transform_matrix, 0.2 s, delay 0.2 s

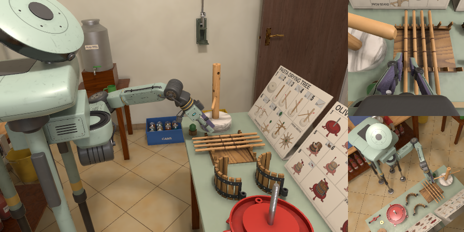R 704 146 76, 60 -12 -79, -20 -98 0, 18. Base. Camera 302 -783 648, 22 86 -45, 96 -28 -5
matrix: 0.771 -0.201 0.605 0.704 -0.159 -0.980 -0.122 0.146 0.617 -0.003 -0.787 0.076; gripper: 0.018
base: 0.000 0.000 0.000

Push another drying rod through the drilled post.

matrix: 0.772 -0.196 0.604 0.707 -0.156 -0.981 -0.118 0.146 0.616 -0.003 -0.788 0.068
